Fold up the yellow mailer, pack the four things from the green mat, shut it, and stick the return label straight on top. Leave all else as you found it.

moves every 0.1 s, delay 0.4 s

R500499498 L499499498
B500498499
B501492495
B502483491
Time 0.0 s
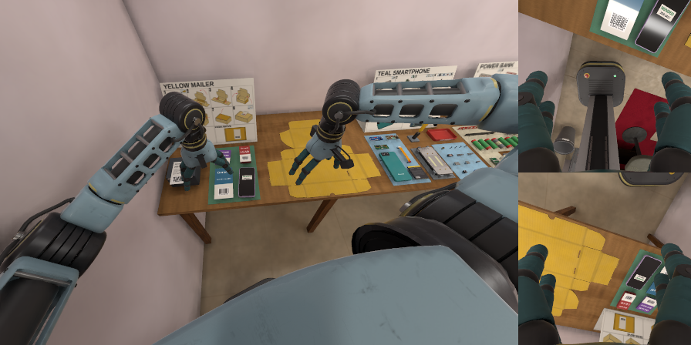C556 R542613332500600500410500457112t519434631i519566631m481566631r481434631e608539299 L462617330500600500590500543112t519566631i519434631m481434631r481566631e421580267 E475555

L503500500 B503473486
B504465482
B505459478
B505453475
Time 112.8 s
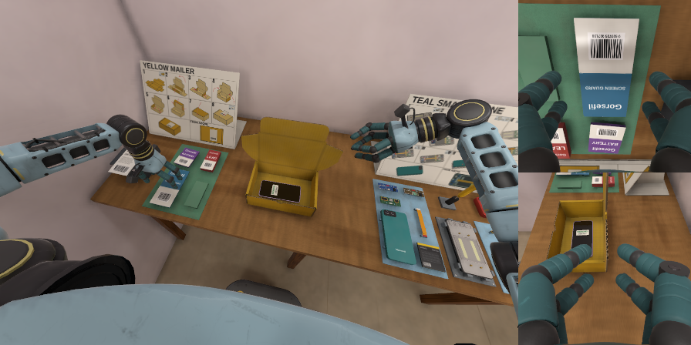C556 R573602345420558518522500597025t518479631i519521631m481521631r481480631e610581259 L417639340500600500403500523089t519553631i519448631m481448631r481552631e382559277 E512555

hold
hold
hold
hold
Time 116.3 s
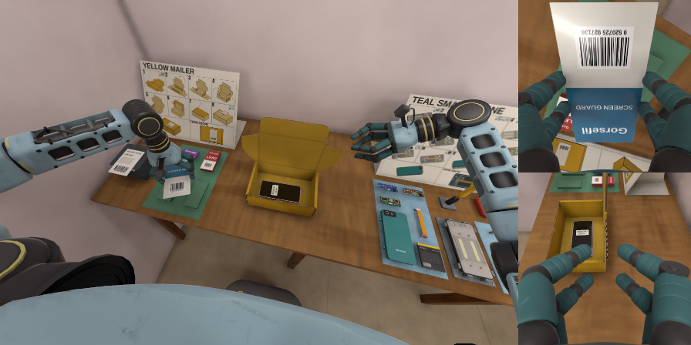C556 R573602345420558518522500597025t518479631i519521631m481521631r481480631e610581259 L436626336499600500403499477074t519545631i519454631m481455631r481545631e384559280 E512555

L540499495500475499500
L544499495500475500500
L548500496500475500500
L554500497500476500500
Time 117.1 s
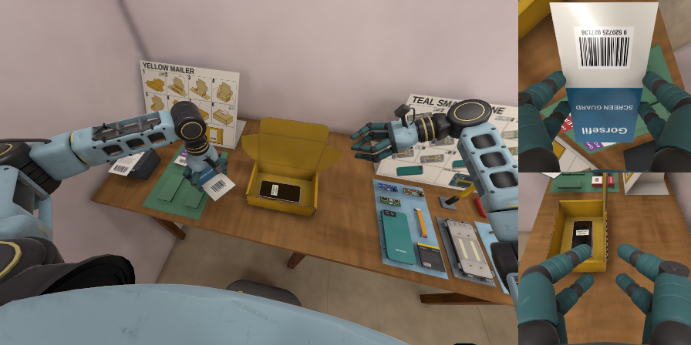C556 R573602345421558518522500597025t518479631i519521631m481521631r481480631e610581259 L461625334499600500428499430074t519545631i519454631m481455631r481545631e396567294 E512555

L572499502501482500500
L572499502501482500500
L572500502501482499500
L565510503501484499500
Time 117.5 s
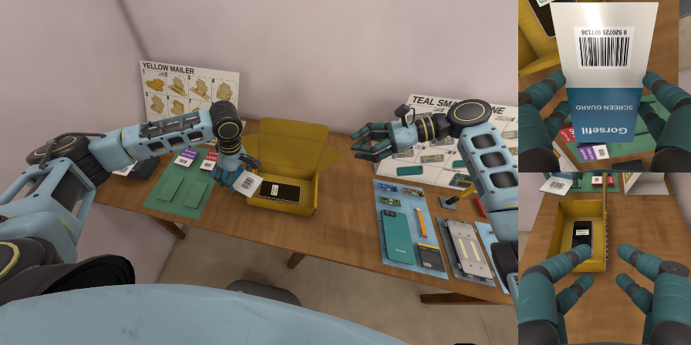C556 R573602345421558518522500597025t518479631i519521631m481521631r481480631e610581259 L482626334500600499449499414074t519545631i519454631m481455631r481545631e411573304 E512555

L553525503501487499500
L536541503501491499500
L519552502
L507553502
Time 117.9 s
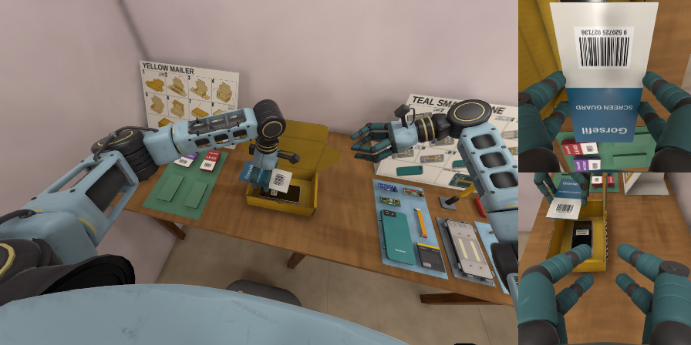C556 R573602345420558518522500597025t518479631i519521631m481521631r481480631e609581259 L508626335499600499470499405074t519545631i519454631m481455631r481545631e433575311 E512555

L500547501
L498537501
L498528500
L498519500e502504497
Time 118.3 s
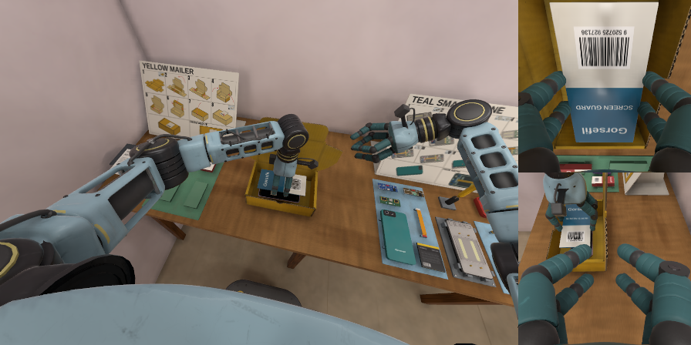C556 R572602345420558518522500597025t518479631i519521631m481521631r481480631e609581259 L520639336499600499480498402074t519545631i519454631m481455631r481545631e448579310 E512555

hold
L498504500
hold
hold
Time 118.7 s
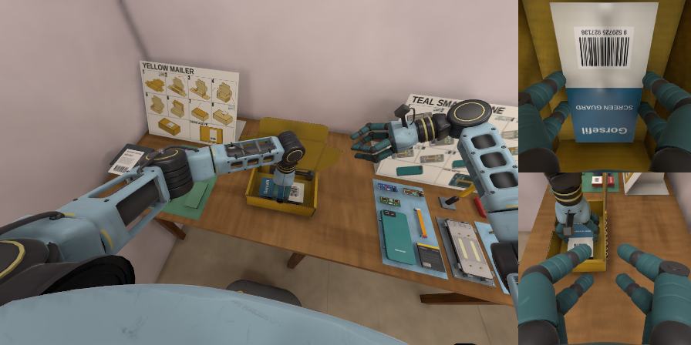C556 R573602345420558518522500597025t518479631i519521631m481521631r481480631e609581259 L521651336499600499480499402074t519545631i519454631m481455631r481545631e451584307 E512555

hold
hold
hold
L498499499
hold
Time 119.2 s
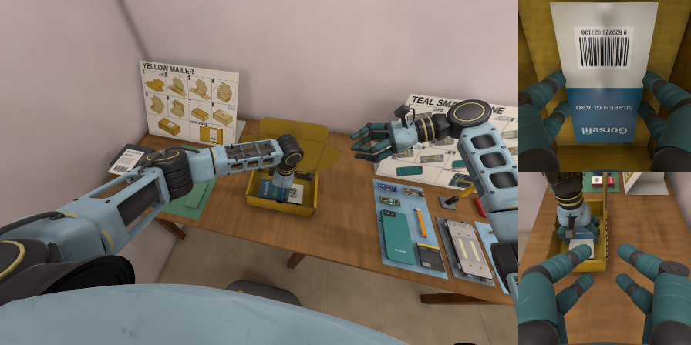C556 R573602345420558518522500597025t518479631i519521631m481521631r481480631e609581259 L521653337500600499480499402074t519545631i519454631m481455631r481545631e451585307 E512555

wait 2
Lt500489500i500518499m500518499r500483499
Lt500496500i500506500m500506500r500494500
Lt500501500i500499500m500499500r500501500
Lt500503500i500497500m500497500r500503500
Lt500505500i500495500m500495500r500505500
Lt500506500i500495500m500495500r500505500
Lt500504500i500497500m500497500
Li500499500m500499500r500502500
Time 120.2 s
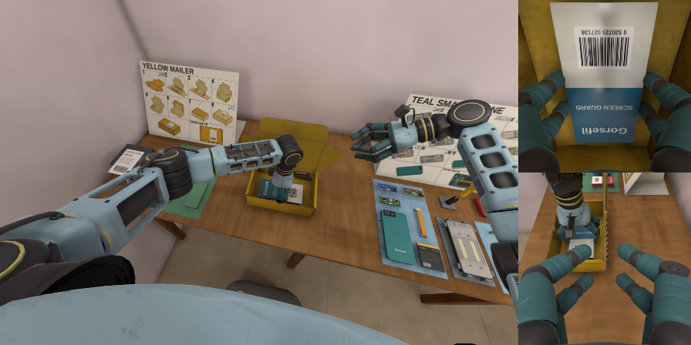C556 R573602345420558518522500597025t518479631i519521631m481521631r481480631e609581259 L520653337500600499480499402077t519546631i519453631m481453631r481547631e451585307 E512555

L498498499
L498487499t499499500
L498474498
L499457498
L498446497500501500500
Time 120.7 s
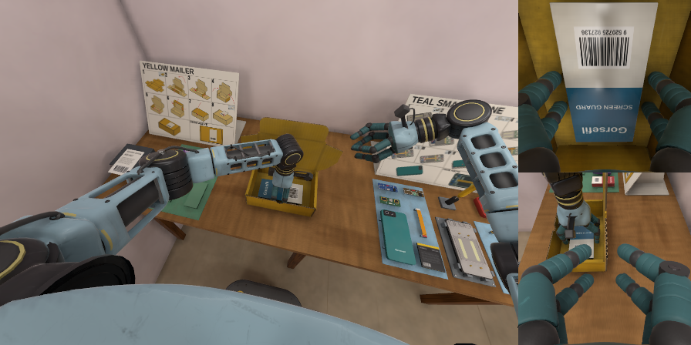C556 R573602345420558518522500597025t518479631i519521631m481521631r481480631e609581259 L520653337500600500480499402087t519552631i519448631m481449631r481551631e451585307 E512555

L491441499500505500500
L482444500500510500500e481477511
L472458502500516500500
L464474504499520501500
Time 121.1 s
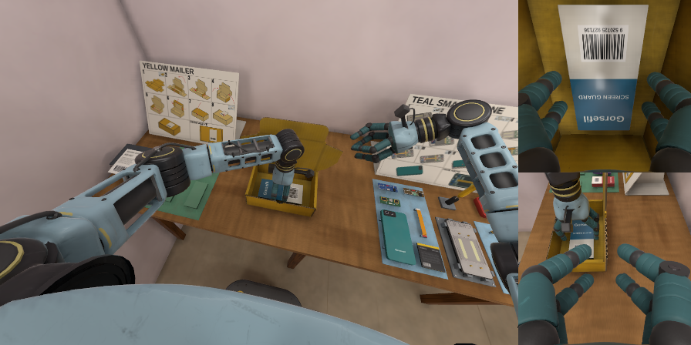C556 R573602345420558518522500597025t518479631i519521631m481521631r481480631e609581259 L520646336500600500480500402086t518551631i519448631m481449631r481551631e449583308 E512555

L460488506499523501500
L458495507499524501500
L458499507499524501500
L458500506499524500500
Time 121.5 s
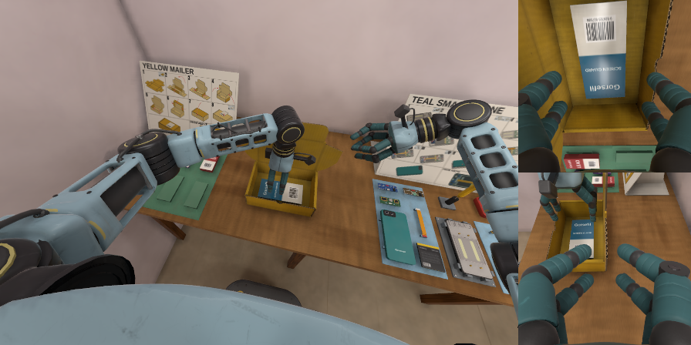C556 R572603345420558518522500597025t518479631i519521631m481521631r481480631e609581259 L516629337501600501471501404086t518551631i519448631m481449631r481551631e443576312 E512555

L458500506500524500500
L459499506500524500500
L459499507500524501500
L459499507500524501500
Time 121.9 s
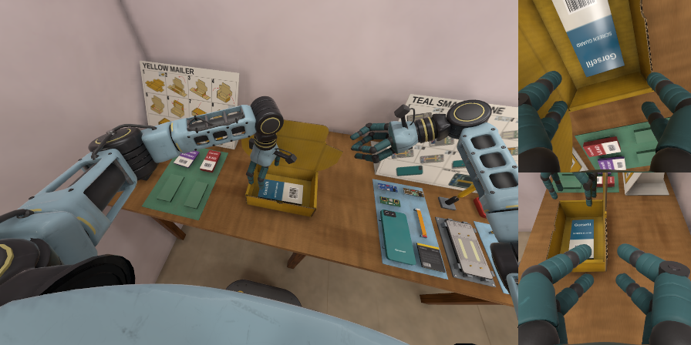C556 R573603345420558518522500597025t518479631i519521631m481521631r481480631e609581259 L503626339500600500447500415086t518551631i519448631m481449631r481551631e431574311 E512555

L458500507500524501500
L458500507500524500500
L457500509500524500500
L456500511500524500500e474489488
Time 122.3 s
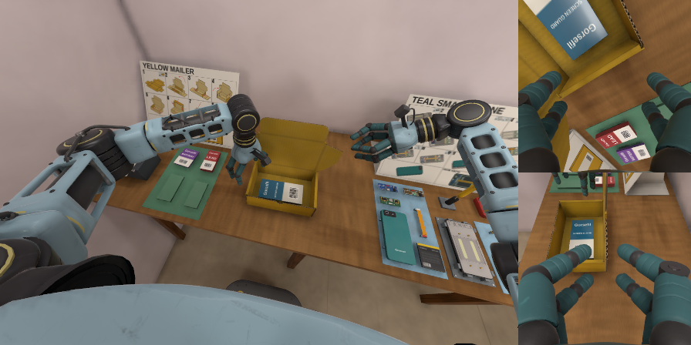C556 R573603345420558518522500597025t518479631i519521631m481521631r481480631e610581259 L490626341500600500426500433086t518551631i519448631m481449631r481551631e420572309 E512555

L454501514500524501500
L452501518500524501500
L449502523500524501500
L446503528500524500500
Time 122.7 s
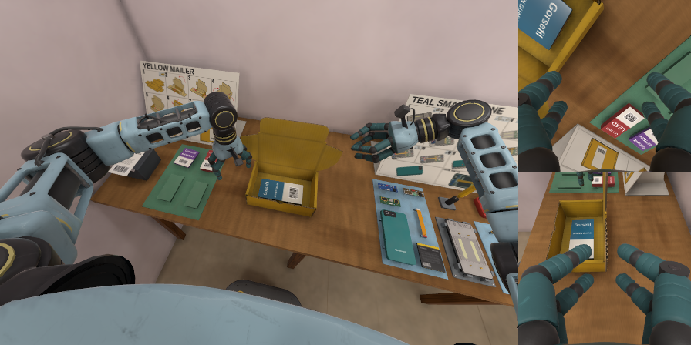C556 R573603345420558518522500597025t518479631i519521631m481521631r481480631e610581259 L476626344500600500410501456086t518551631i519448631m481449631r481551631e410570305 E512555

L443503532500523500500
L442503535500523500500
L441503537501523501500
L442504537501523501500
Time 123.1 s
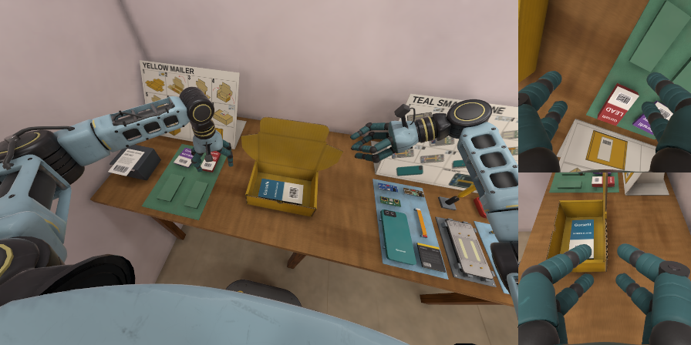C556 R573602345420558518522500597025t518479631i519521631m481521631r481480631e610581259 L463626349500600500402500479086t518551631i519448631m481449631r481551631e402566300 E512555

L445508535501522501500
L450512531501519501500
L465519522501514501500
L480524512e511506507
